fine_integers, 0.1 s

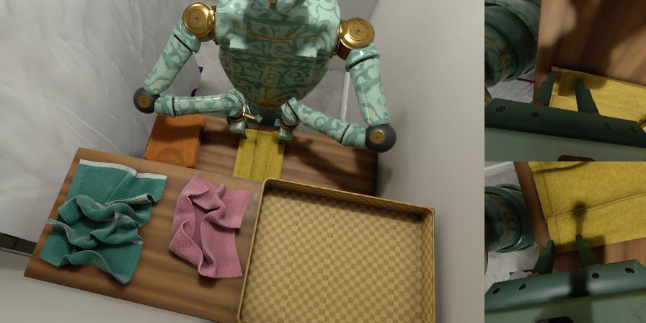R 254 -75 27, 0 21 -98, 100 1 0, 37. L 256 73 26, 1 -11 -99, 100 0 1, 36. Base. Camera 843 47 1202, -36 -9 -93, -17 99 -3
25376,-7470,2715,-21009,-21194,-2293,3686,25640,7342,2605,21623,21601,-1092,3633,0,0,0

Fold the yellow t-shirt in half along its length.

25412,-7472,2129,-21006,-21194,-2293,3686,25622,7426,2019,21615,21599,-1089,3633,10,-14,-4
